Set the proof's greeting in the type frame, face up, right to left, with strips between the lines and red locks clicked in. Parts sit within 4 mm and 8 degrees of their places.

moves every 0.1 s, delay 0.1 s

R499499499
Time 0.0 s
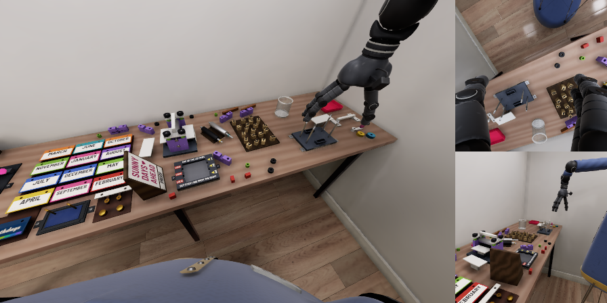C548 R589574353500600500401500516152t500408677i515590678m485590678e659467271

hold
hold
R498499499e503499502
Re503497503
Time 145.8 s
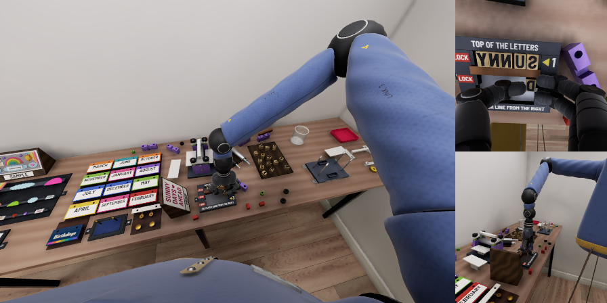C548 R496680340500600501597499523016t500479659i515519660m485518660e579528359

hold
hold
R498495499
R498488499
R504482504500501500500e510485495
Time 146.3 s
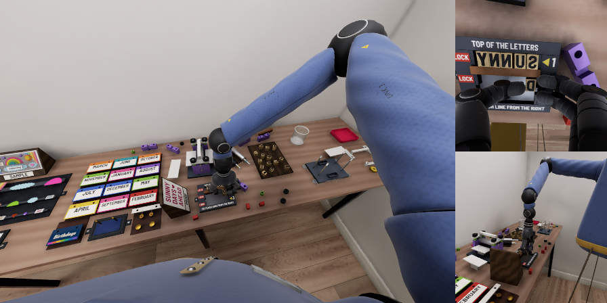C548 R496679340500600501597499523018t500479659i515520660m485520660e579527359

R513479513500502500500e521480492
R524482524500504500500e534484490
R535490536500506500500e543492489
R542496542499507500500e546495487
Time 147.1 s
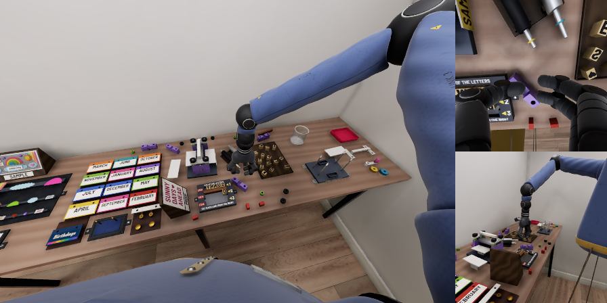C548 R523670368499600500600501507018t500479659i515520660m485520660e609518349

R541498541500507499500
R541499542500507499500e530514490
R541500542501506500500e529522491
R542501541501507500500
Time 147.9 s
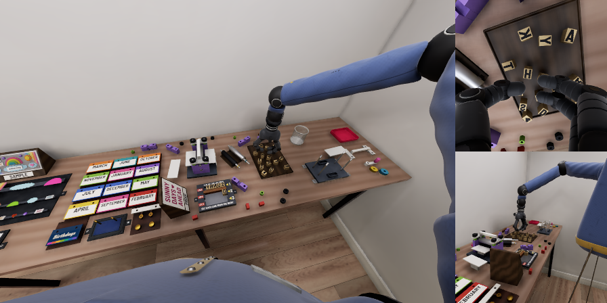C548 R560671407500600499599500486018t500479659i515520660m485520660e627527342

R535503535500506499500e505522501
R527505526500505499500e499515503
R515505517e496510504
R506504508501501499500e497508503
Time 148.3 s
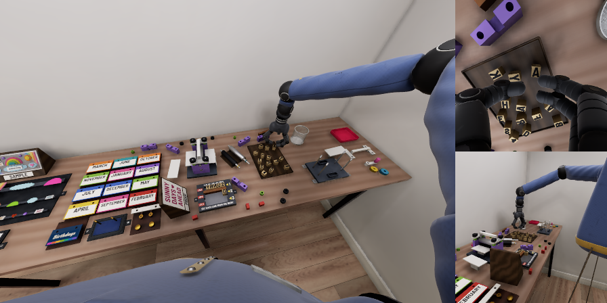C548 R574674421500600499598500478018t500479659i515520660m485520660e627533342

R501501502e499504501
Re499503501
hold
hold
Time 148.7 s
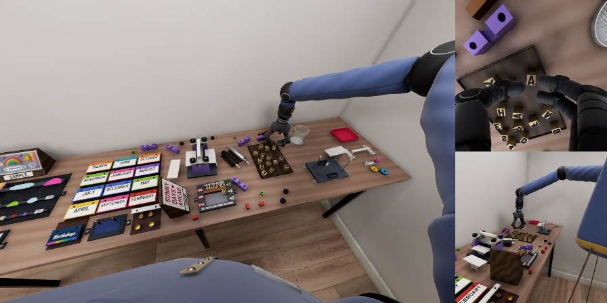C548 R576675422500600499597500478018t500479659i515520660m485520660e628534343

R499504499501500500500
R499508499
R499510499
R498510499
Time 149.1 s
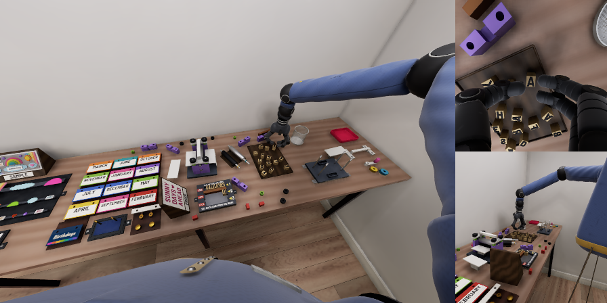C548 R576678422500600500597500478018t500479659i515520660m485520660e628536343

R499509499
R499505499
R499501499
hold
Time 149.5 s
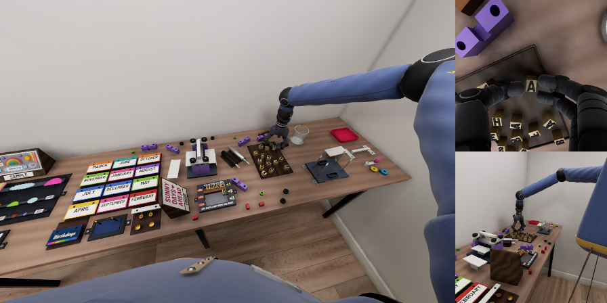C548 R576682422500600500597500478018t500479659i515520660m485520660e627538343

hold
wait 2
Rt500506500i500495500m500495500
hold
Rt500505500i500495500m500495500
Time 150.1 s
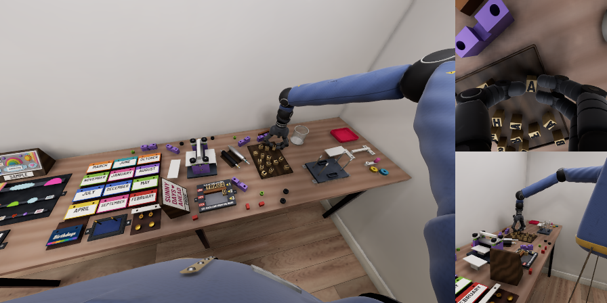C548 R576682422500600500597500478012t500483659i515517660m485517661e627538343

Rt500499499i500499499m500499499
Rt500501498i500498498m500498498
Rt500503498i500498498m500497498
R499495499m500498499
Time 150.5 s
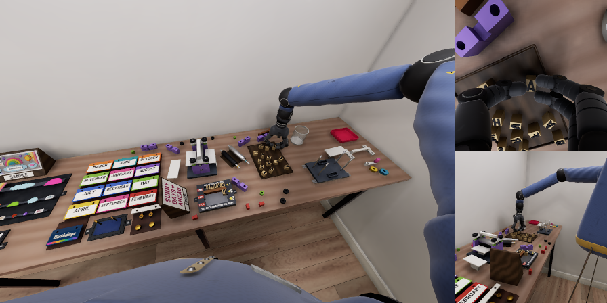C548 R576682422500600500597500478012t500482658i515516660m485516660e627538344

R499487499
R498478498
R497468497
R488468489500498500500
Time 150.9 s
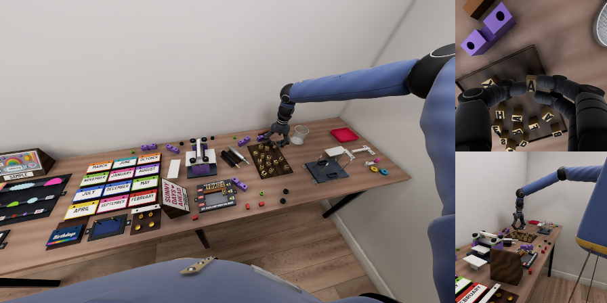C548 R575673422500600501597500478011t500482659i515516660m485516660e629533342

R473474476500496499500e497480498
R461485464500495497500
R455490459500494497500
R454494458500493498500
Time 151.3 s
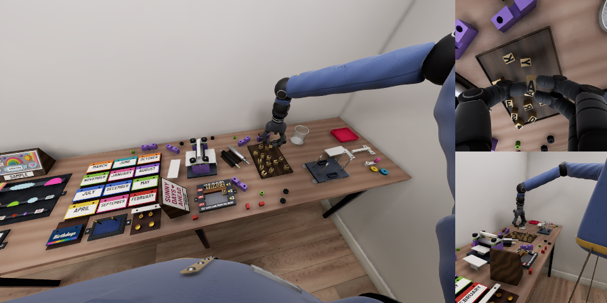C548 R561665408503600502599497485011t500482659i515516660m485516660e627525342

R454496457499493498500
R454497456499493497500
R454498457500493497500e475495512
R454498457499494498500
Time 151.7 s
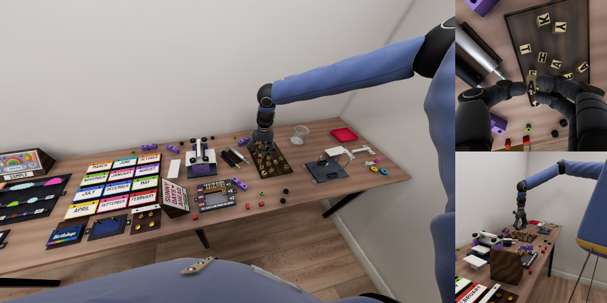C548 R541664389507600503600493496011t500482659i515516660m485516660e618522346

R453499457499494498500
R453500457499493497500
R453500457499493497500
R454501456499493497500e457501515
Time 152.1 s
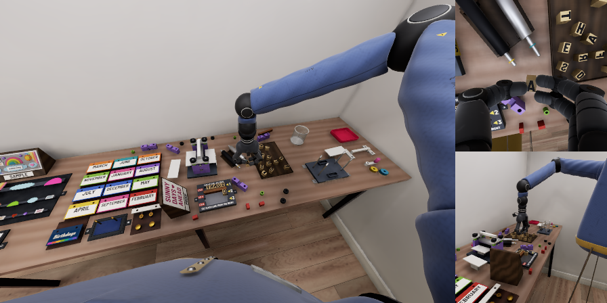C548 R521664370511599503599489506011t500482659i515516660m485516660e602522352

R454501457499494498500e454502514
R454502457499494498500e451504513
R454504457499493497500
R457505459499493497500
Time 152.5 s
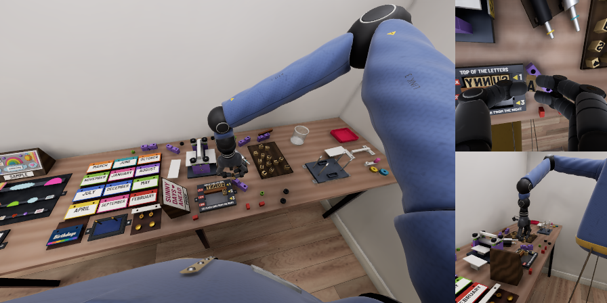C548 R502666350515599504598485516011t500482659i515516660m485516660e579523358

R461506464499495498500
R472509473500496499500
R485513486
R494511494499499500500
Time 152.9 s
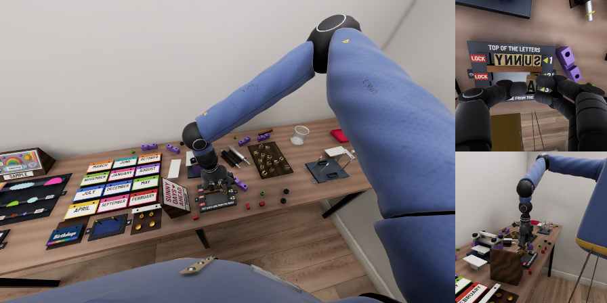C548 R490670339517598505596483522011t500482659i515516660m485516660e563528361

R499504498
R499500499500500500500
R499499499
hold
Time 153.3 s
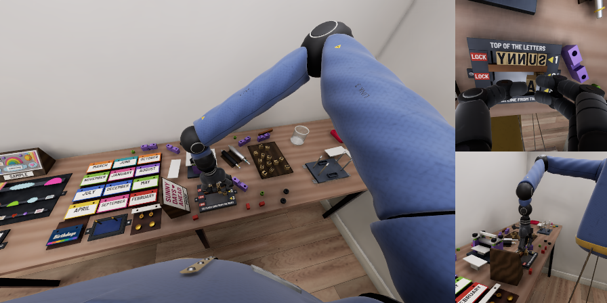C548 R490672339517599504596483523011t500482659i515516660m485516660e562529361

R499501499
R500506499
R500509499
R499510499
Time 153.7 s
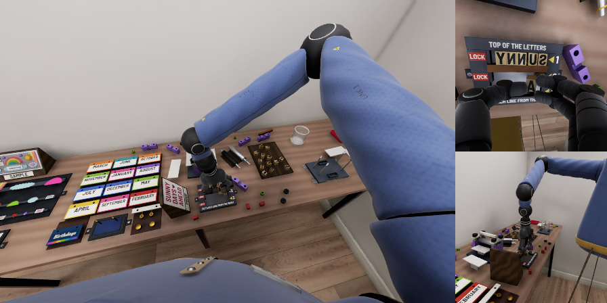C548 R490674338517599504596483523011t500482659i515516660m485516660e562531361

R499510499
R499510499
R500508499
R501506500
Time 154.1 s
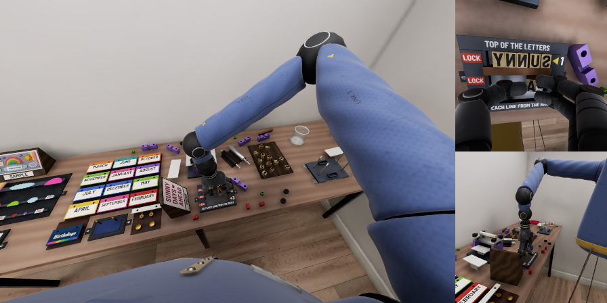C548 R490679338517599504596483523011t500482659i515516660m485516660e561535362

R501503500
hold
hold
Ri500499500
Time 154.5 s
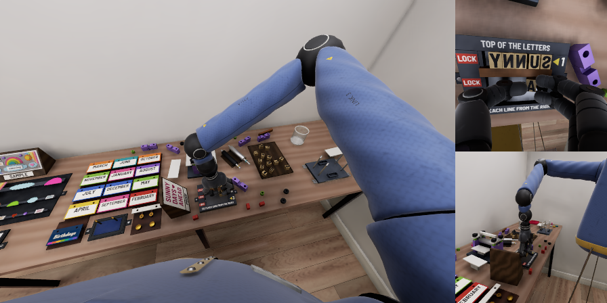C548 R491680339517599504596483523011t500482659i515516660m485516660e561536362

Rt500501500m500499500
Rt500499500i500501500m500501500
Rt500497500i500502500m500502500
Ri500503500m500503500
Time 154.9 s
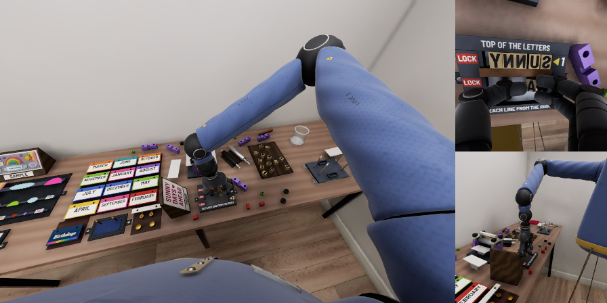C548 R491680339517599504596483523014t500481659i515518660m485518660e562536362

Rt500497500
hold
hold
R499498499
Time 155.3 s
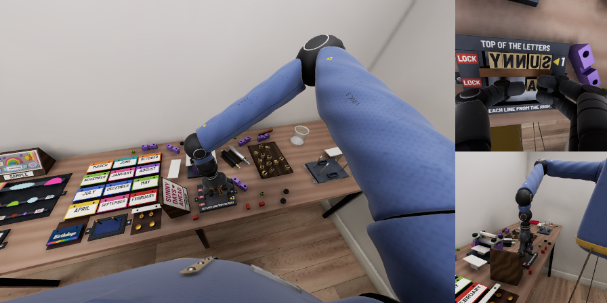C548 R491680339517599504596483523018t500479659i515519660m485519660e562536362

R499492499
R500485501500501500500
R507479508501506500500e515483497
R516477517502512501500e530481496
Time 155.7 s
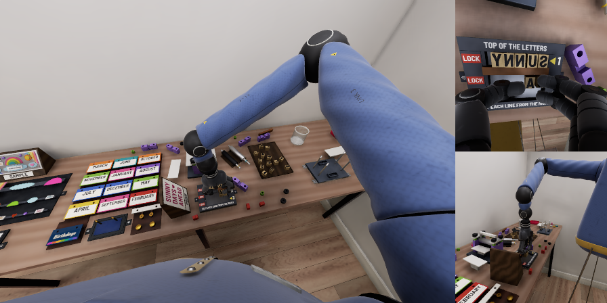C548 R492674340517599504597483519018t500479659i515519660m485519660e564531361

R527481529502518503500e547488494
R536487539503524503500e556493492
R540490543503527503500e557495489
R540490543503528503500
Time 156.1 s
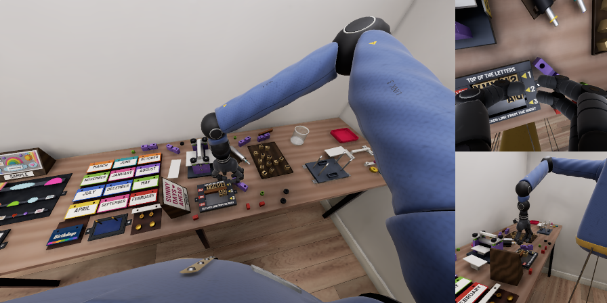C548 R507668356513599503598487484018t500479659i515519660m485519660e586526358

R539492543503528503500
R539494544503528503500
R540496544503528503500
R540498543503528503500e538508487
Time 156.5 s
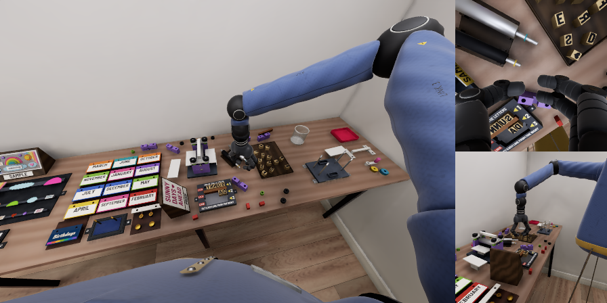C548 R524665377509600501582493443018t500479659i515519660m485519660e608527351

R540500543503528503500e532508488
R539502543502528503500
R539504543502528503500
R540506544502528502500
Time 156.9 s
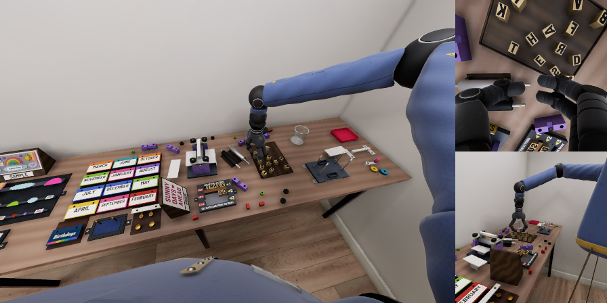C548 R542667396504600500550498414018t500479659i515519660m485519660e621532346

R539509543501527502500
R538510541501527502500
R532510534501523502500e507517498
R526509528501519501500e502512500
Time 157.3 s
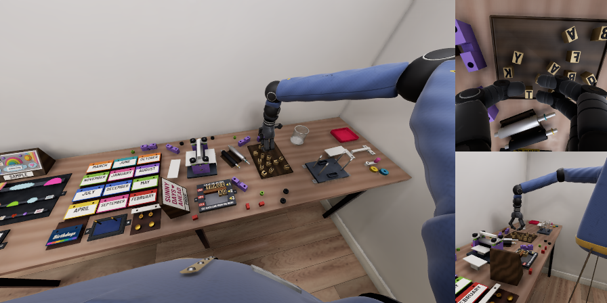C548 R558672415501600499513499401018t500479659i515519660m485519660e626540344

R517508519501513501500e500512501
R508507510501507500500e500512501
R502503504
R499500500
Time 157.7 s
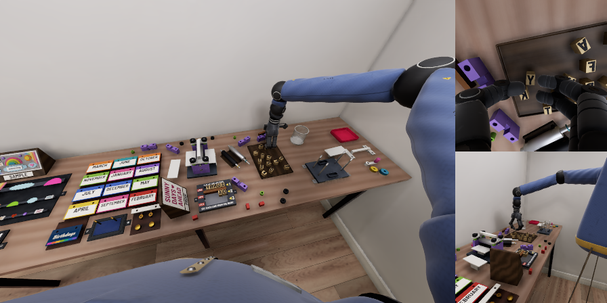C548 R564675421500600499499499400018t500479659i515519660m485519660e626543344

hold
hold
hold
hold
R499503499501500500500
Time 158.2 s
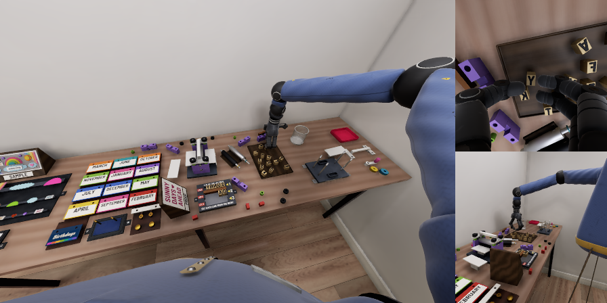C548 R564675421500600499499499400018t500479659i515519660m485519660e626543344

R499508499501499500500
R499510499
R498510499
R499508499
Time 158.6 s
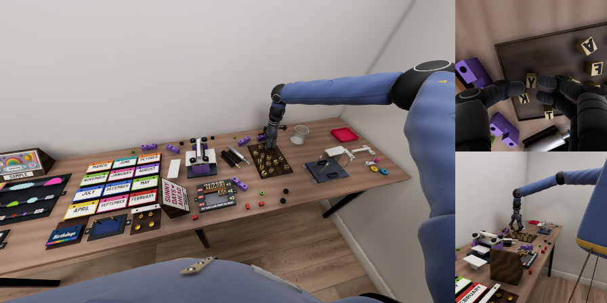C548 R564679421500600500500500400018t500479659i515519660m485519660e626546345

R499505499
R499502499
hold
hold
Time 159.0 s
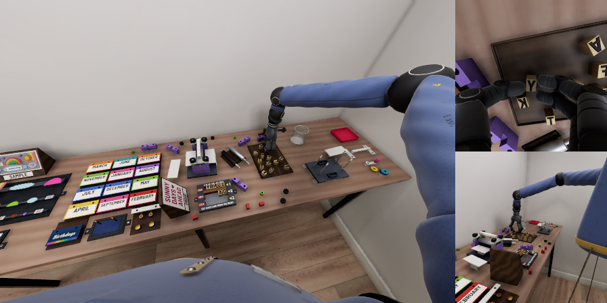C548 R564681421500600500500500400018t500479659i515519660m485519660e626547345

Rt500506500i500496500m500495500
Ri500495500
Rt500506500i500495500m500495500
Rt500499500i500499500m500499500
Rt500501498i500499499m500498498
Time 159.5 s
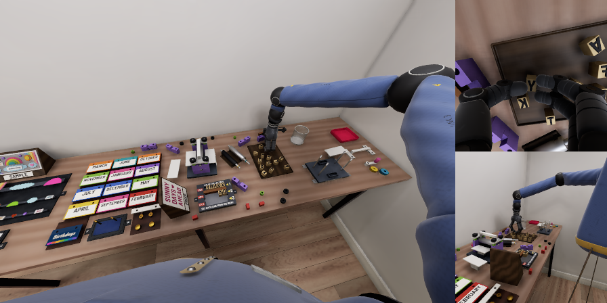C548 R564681421500600500500500400011t500482659i515516661m485516661e626547345

Rt500502497i500498498m500497497
R499498499t500503498m500498498
R499492499i500498499m500497499
R499483499
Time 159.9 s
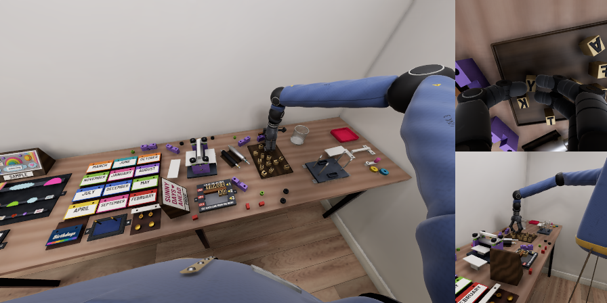C548 R564681421500600500500500400012t500482658i515516660m485516660e626547345

R498473498500499500500
R494466495500497500500
R482471483500490499500
R470480470500482498500e493481502
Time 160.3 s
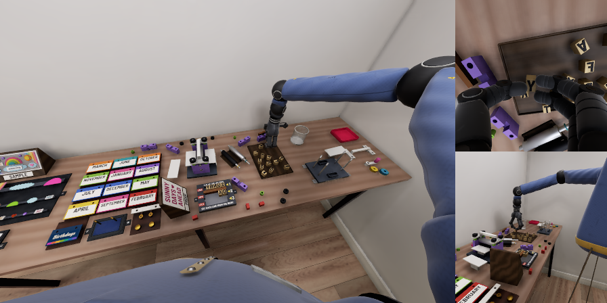C548 R560668418500600501507501400011t500482658i515516660m485516660e628539343

R462488462500477497500
R457492458500474497500
R456495455499473497500
R457496456498473497500
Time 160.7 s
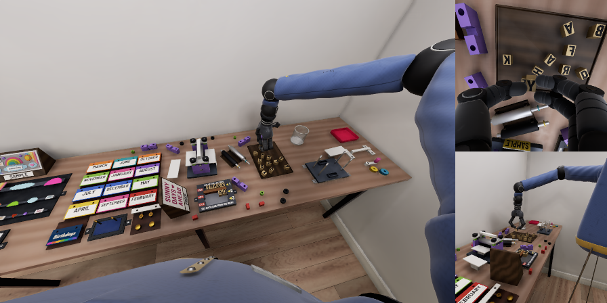C548 R543665399504600502545500410011t500482658i515516660m485516660e622532346

R457497457498473497500e474488511
R456497456498473497500
R456498456498473497500
R456499456497473497500
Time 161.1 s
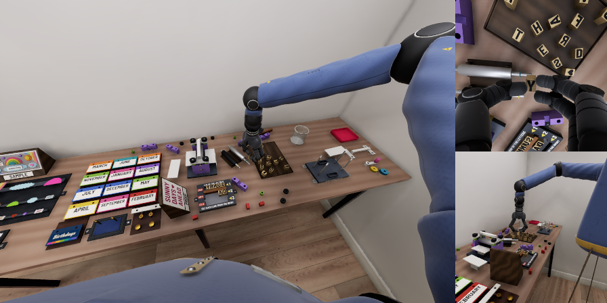C548 R525664380508600503577496437011t500482658i515516660m485516660e609527351

R456500456497473497500
R457500456497474497500e456496513
R457501456497474497500e452496512
R456502455496473497500
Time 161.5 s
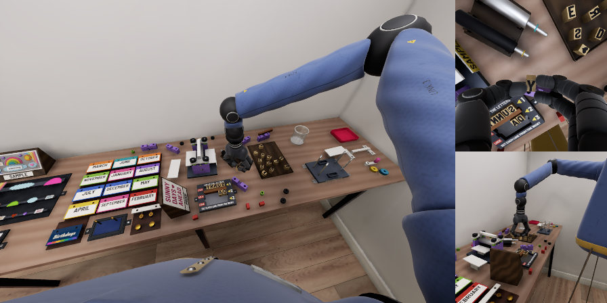C548 R509665363511599504594490469011t500482658i515516660m485516660e588525357

R457503457496474497500
R458504458496475497500
R464506463497479497500
R471508470497482497500
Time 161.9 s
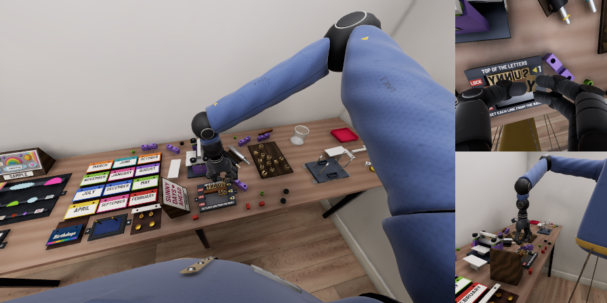C548 R491666344515599504599485508011t500482658i515516660m485516660e565526360

R482511482498489499500
R491512492499495500500
R498507498e497504501
hold
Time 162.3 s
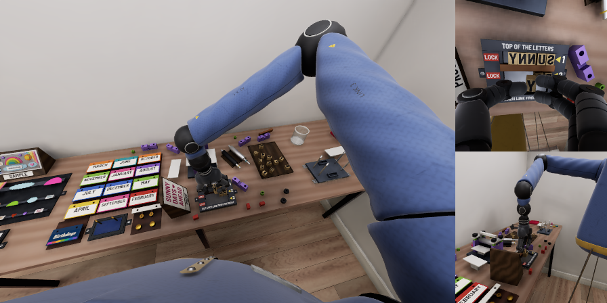C548 R485672338516599504596483523011t500482658i515516660m485516660e557529361

hold
hold
R499499499
R499500499
R500504499
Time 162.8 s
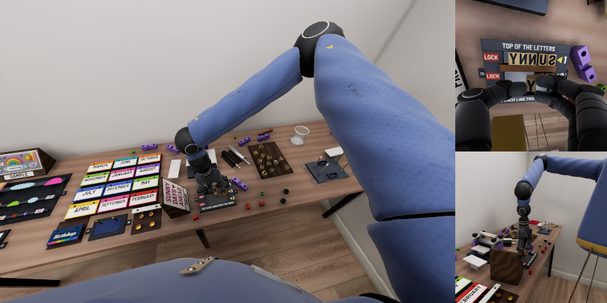C548 R485672337516599504596484523011t500482658i515516660m485516660e557529361

R500508499501500499500
R500511498
R499511498
R500510500
